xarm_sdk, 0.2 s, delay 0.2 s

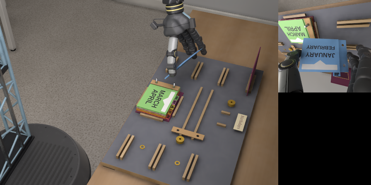R 691 155 118, 28 -28 -92, 26 94 -21, 146, tips 0 -86 176, 30 105 171, 0 83 179, -30 106 171. Camera 867 -978 1002, -21 71 -67, 96 28 -1
arm.set_servo_cartesian([690.8, 155.0, 117.8, -167.4, 19.6, 168.6])
arm.set_gripper_position(816)
arm.move_thumb(0.0, -86.2, 176.1)
arm.move_index(30.3, 104.8, 170.6)
arm.move_middle(0.0, 83.3, 178.6)
arm.move_ring(-30.3, 106.0, 171.0)

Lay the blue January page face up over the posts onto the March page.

arm.set_servo_cartesian([674.0, 113.6, 114.8, -167.5, 1.2, 166.5])
arm.set_gripper_position(734)
arm.move_thumb(0.0, -82.3, 177.4)
arm.move_index(30.3, 104.9, 170.5)
arm.move_middle(0.0, 76.7, 180.4)
arm.move_ring(-30.3, 105.9, 171.1)
